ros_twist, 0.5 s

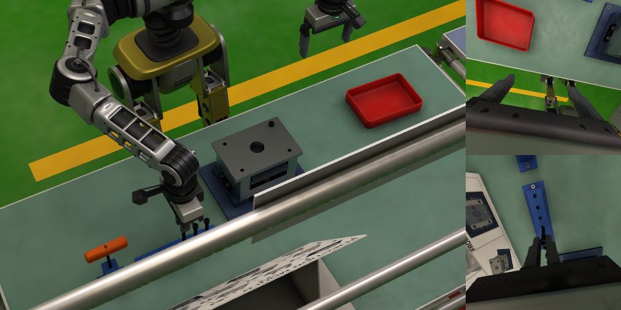R 564 -306 1039, 0 0 -100, -100 10 0, 12. L 370 221 1134, 0 0 -100, -11 -99 0, 110. Base. Camera 1295 -699 2374, -49 35 -80, 56 83 2

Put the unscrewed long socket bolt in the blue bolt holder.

right_twist: {linear: {x: 0.003, y: 0.000, z: -0.023}, angular: {x: 0.00, y: 0.00, z: 0.00}}
right_gripper: {position: 0.000}
left_twist: {linear: {x: 0.000, y: 0.000, z: 0.000}, angular: {x: 0.00, y: 0.00, z: 0.00}}
left_gripper: {position: 0.110}
cmd_vel: {linear: {x: 0.000, y: 0.000}, angular: {z: 0.000}}
